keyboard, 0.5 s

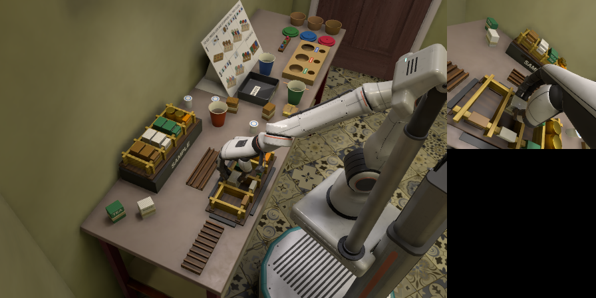R 53 1109 858, 0 100 0, -91 0 42, 30, tips 22 40 176, 34 91 178, 9 91 178, -14 57 89, -30 56 80. Base. Camera 1188, 1 75 67, 100 -1 0

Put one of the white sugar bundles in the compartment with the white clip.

> f1 z10 thumb 0 -5 0 index 0 6 1 middle 0 6 0 ring 0 0 3 little -1 0 4
